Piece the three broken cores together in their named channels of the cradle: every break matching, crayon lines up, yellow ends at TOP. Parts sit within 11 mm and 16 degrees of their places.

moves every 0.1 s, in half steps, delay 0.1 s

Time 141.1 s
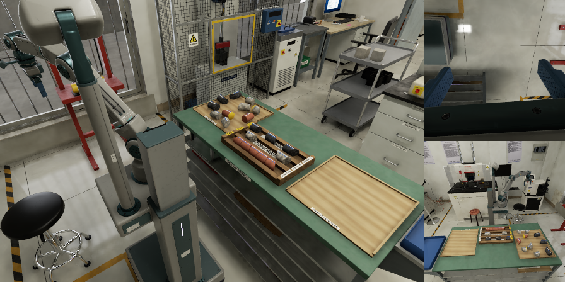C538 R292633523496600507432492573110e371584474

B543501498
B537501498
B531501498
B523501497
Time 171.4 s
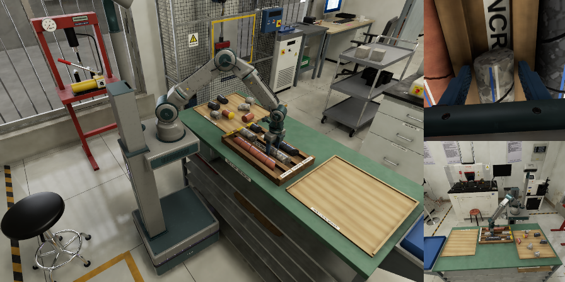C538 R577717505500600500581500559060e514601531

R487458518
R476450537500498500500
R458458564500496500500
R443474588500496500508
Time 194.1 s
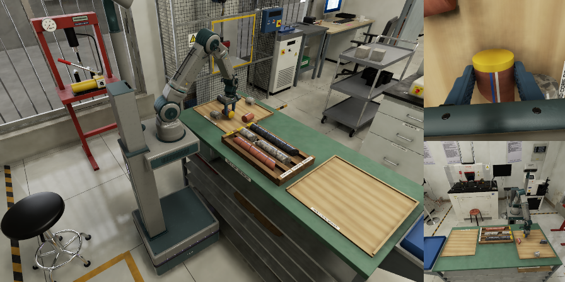C538 R526714601500600500419500442049e492586556

R502440457500562500500
R506462447500578500500
R507482440500586500500
R505492439500590500500
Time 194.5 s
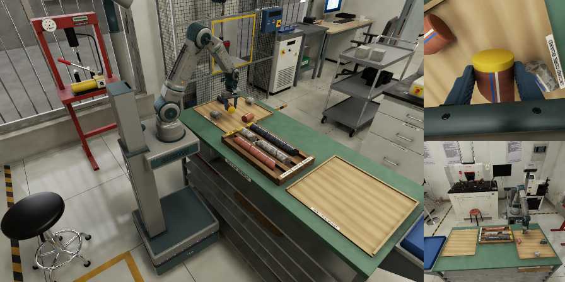C538 R526702593500600500402500481049e482578550

R505498439500592500500
R506498437500592500500
R506498437500592500500
R506498437500592500500
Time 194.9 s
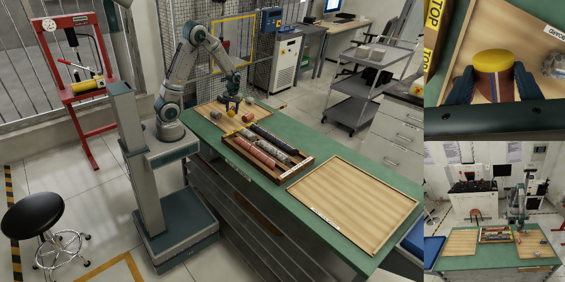C538 R528701579500600500412500548049e478576547

R505498439500592500500
R506500437500592500500e489494498
R506498437500592500500
R505498439500592500500
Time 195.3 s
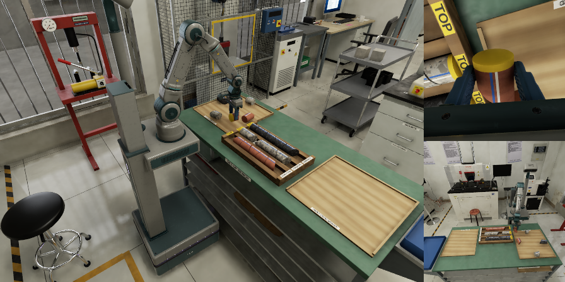C538 R529701565500600500465500594049e475574546

R506498437500592500500
R505500439500590500500
R507500440500590500500
R507498446500580500500
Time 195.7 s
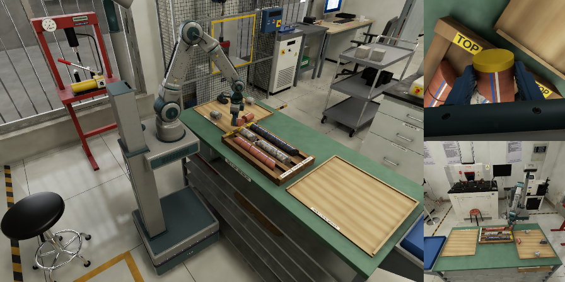C538 R531701551500600500533500594049e475574545

R505498454500566500500
R502498467500550500500
R501498480498532499500
R502498489498516499500
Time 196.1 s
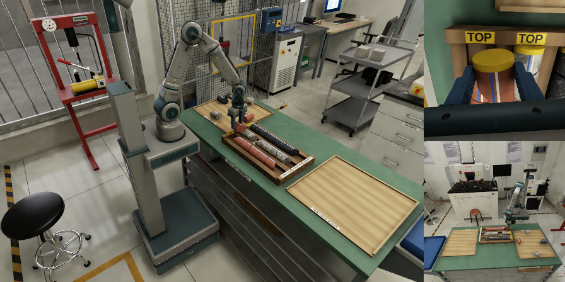C538 R532701541500600500576500565049e475574544

R500500494500506500500
hold
R500498500
hold
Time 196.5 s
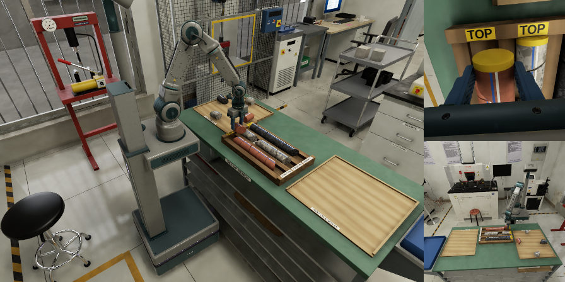C538 R532701540500600500581500559049e475574544

R498502499
R498510496
R497522495
R494534495
R490540497
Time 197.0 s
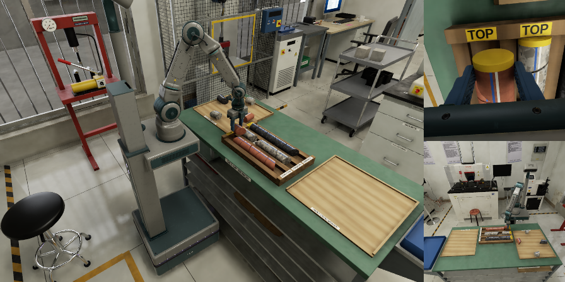C538 R531704539500600500580500559049e477575544

R487542497
R488540495
R491534498
R494524498
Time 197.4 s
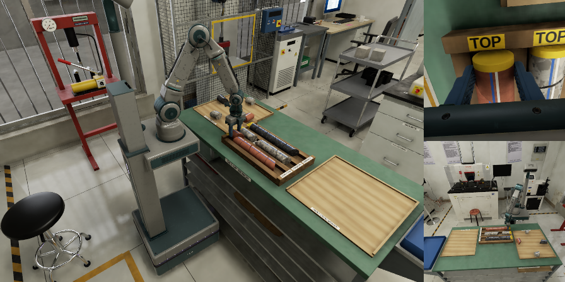C538 R529713538500600500580500560049e484578545

R496516499
R499510502
hold
hold
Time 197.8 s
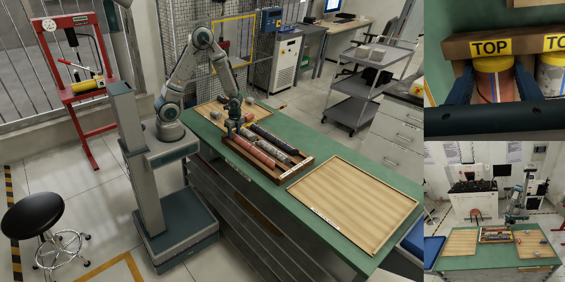C538 R528717538500600500581500559049e487579545

hold
R500500500
hold
R502502501500500500511
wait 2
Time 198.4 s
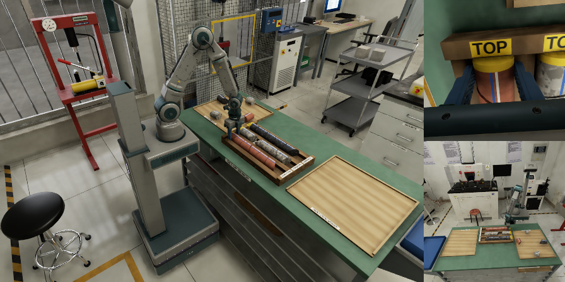C538 R528717538500600500581500559050e487580545

hold
R498496499
R500488500
R499478502
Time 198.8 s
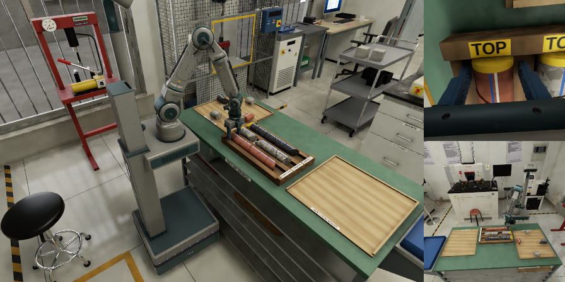C538 R528717538500600500580500559060e487580545

R496462505
R494452513
R484458537500496500500
R475474566500494500508
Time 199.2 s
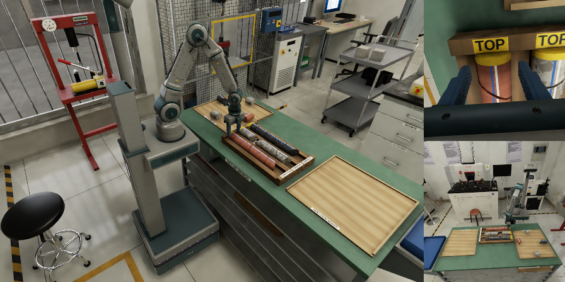C538 R527709539500600500580500559060e479576545

R465490596500492500500
R457498618502488501500
R452504630502486501500
R451504632500488500500
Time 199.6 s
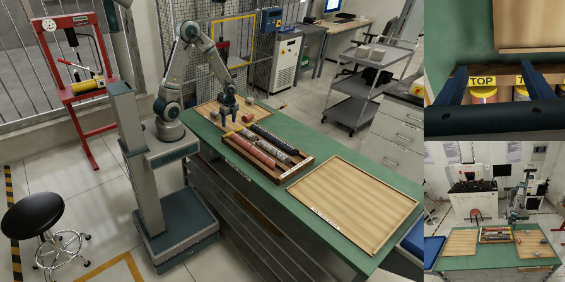C538 R520706559500600500576500565068e471574551

R451504632500488500500
R454504624502488501500
R460506605502490501500
R470506585500492500500
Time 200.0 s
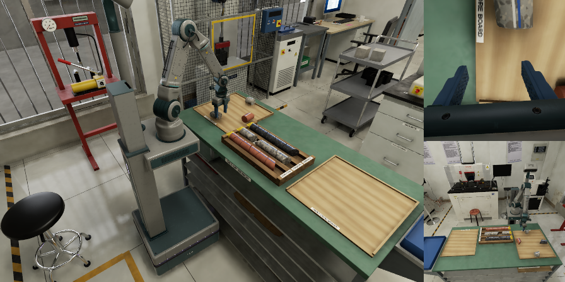C538 R510707587500600500570500571068e465576562

R479504558
R487500536502496501500
R495500515503498500500
hold
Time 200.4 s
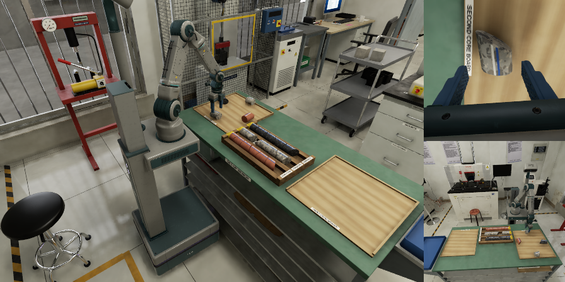C538 R505708601500600500567500574068e462578569

R500500500
hold
hold
R503506497
R505516494499500502500
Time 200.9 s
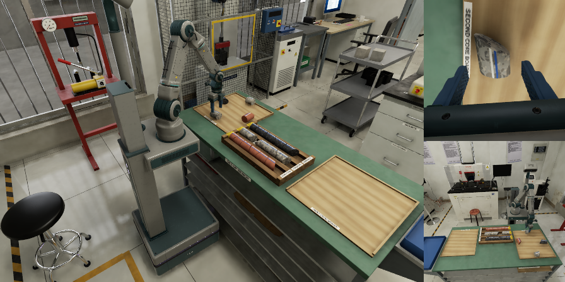C538 R504708602500600501567499574068e462578569

R505528494499498502500
R504536498
R501536498
R500528500
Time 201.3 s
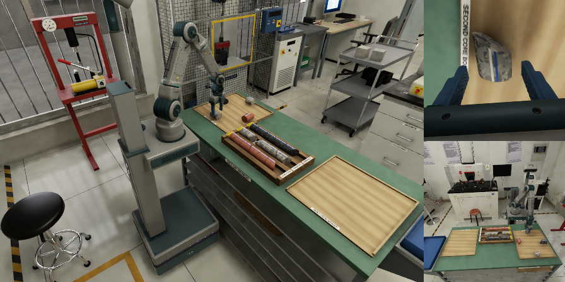C538 R505713601500600500566500575068e466581572

R500518500
R500510500
R500506500
hold
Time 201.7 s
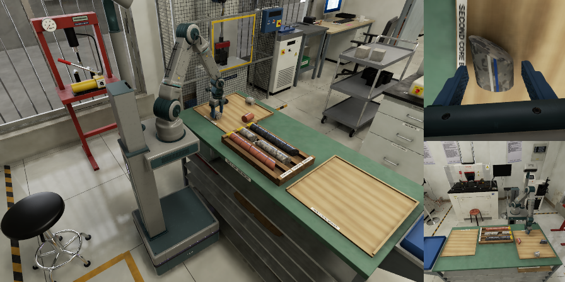C538 R505718601500600500566500575068e468583574

hold
hold
R500498500500500500470
hold
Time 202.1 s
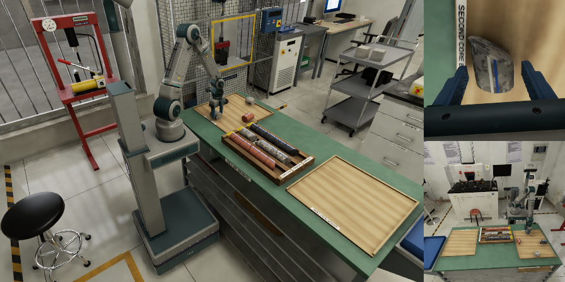C538 R505718601500600500566500575068e469583575

hold
hold
R501492498
R501480498
R504458493500492500500
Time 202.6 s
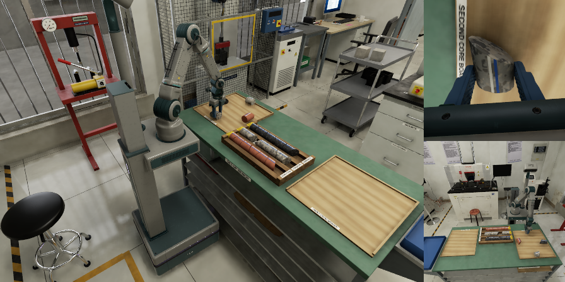C538 R506718601500600500566500575049e468583574

R513434482500480500500
R527428465500464500500
R543440450500444500500
R552462439500428500500
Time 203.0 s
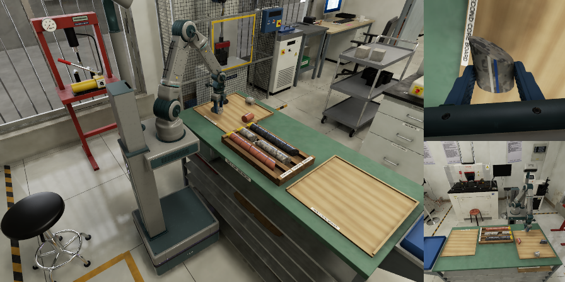C538 R508706597500600500554500584049e465577565

R558482432500420500500
R561494429500416500500
R562498427500414500500
R561498429501414498500
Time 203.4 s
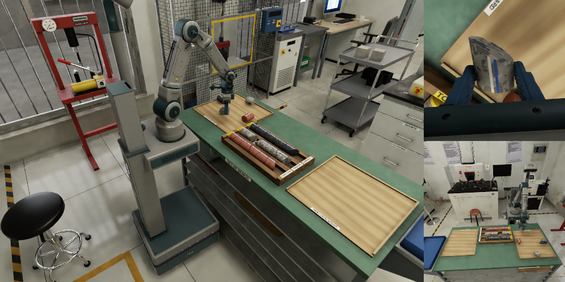C538 R521701583499600500498500600049e470574554

R561498429500414497500
R561498426498414499500
R561500426498414499500
R562498427500414500500
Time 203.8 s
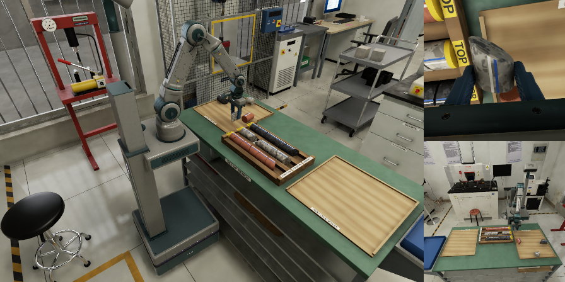C538 R534701567500600500438500578049e479576545

R561498429500414500500
R560498427498414499500
R560498427498414499500
R561498429500414500500
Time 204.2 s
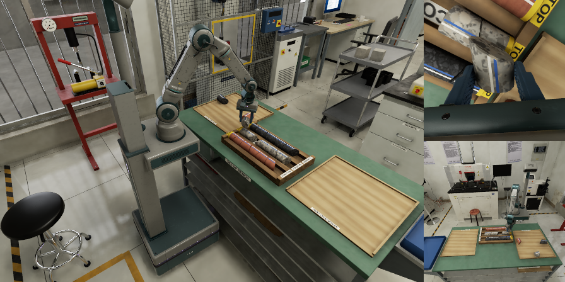C538 R547701551500600500403500525049e487578535

R561498429500416500500
R553498435498424499500
R543498447498436499500
R532498462500454500500
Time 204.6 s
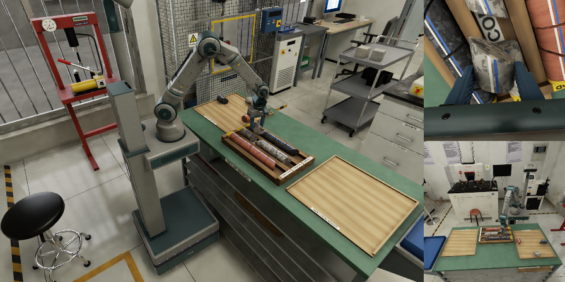C538 R560701536500600500407500464049e495583524

R521498476500470500500
R510498488500484500500
R503498497
hold
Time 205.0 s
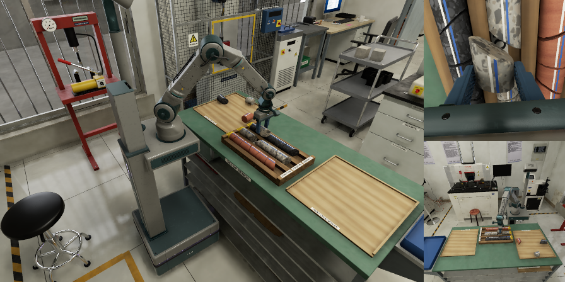C538 R565701530500600500419500441049e498585519

hold
R496508502500500497500
R493518505
R490528502
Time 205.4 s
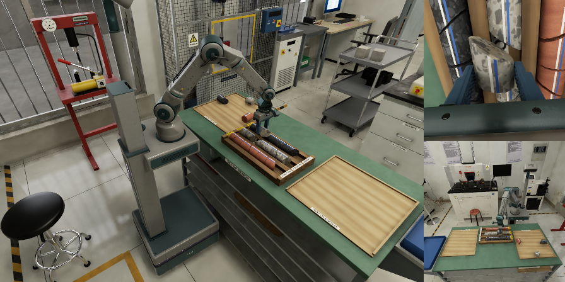C538 R565702530501600500419500441049e498585519

R486538498
R483544496
R483542496
R485536495
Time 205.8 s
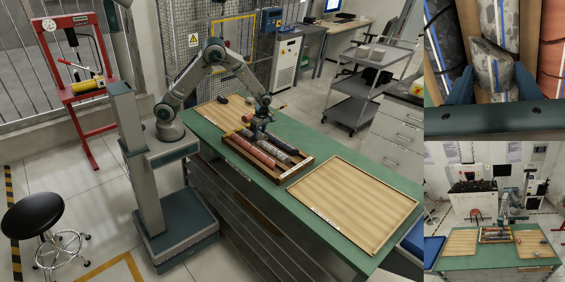C538 R562711530501600500419501441049e500587519

R489530498
R490522499
R494514500
hold
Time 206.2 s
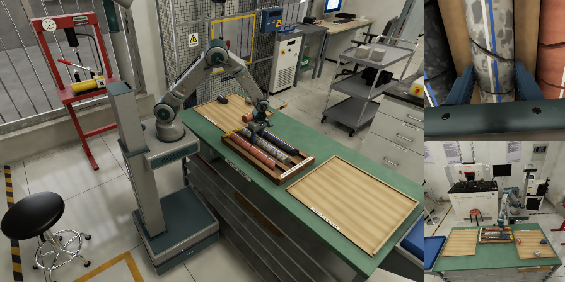C538 R559717529501600500419501441049e503589519

hold
R500502500500500500511
hold
hold
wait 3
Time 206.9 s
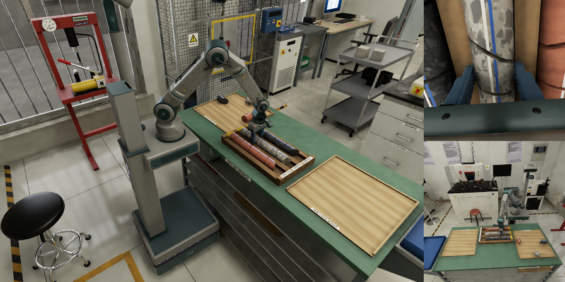C538 R559717529501600500419500441056e503590519

R500498500
R498488499
R500474500
R499458504
